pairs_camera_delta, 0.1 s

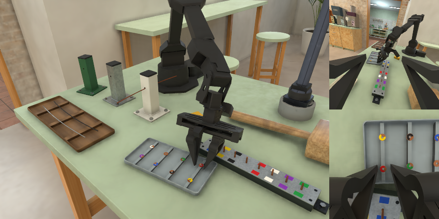R 88 126 582, -14 96 24, -85 -24 47, 24. L 324 26 355, -82 -18 54, 55 -53 65, 66. Camera 419, -5 -87 -50

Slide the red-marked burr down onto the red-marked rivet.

R: position x=+1 y=+0 z=+0 rotation rx=+0.1 ry=+0.1 rz=-0.1 grip=-8 | L: position x=+0 y=+0 z=+0
